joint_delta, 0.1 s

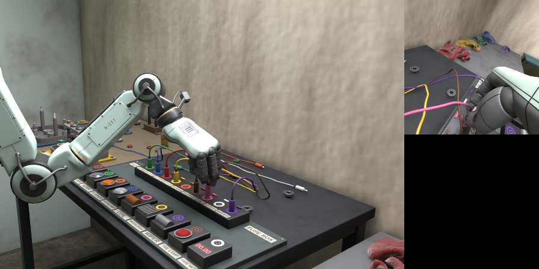R joints 53 15 118 -26 -99 51, 353 -480 89, 22 -12 -97, -37 -93 3, 0, tips 20 43 149, 22 68 151, 8 52 90, -13 48 80. Torso joints 624. Base. Camera -566 -829 476, 89 36 -27, 38 -93 2

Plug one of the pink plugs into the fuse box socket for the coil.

R501494500501506502500t500504500i501494500m500500500r500500500 B500500500
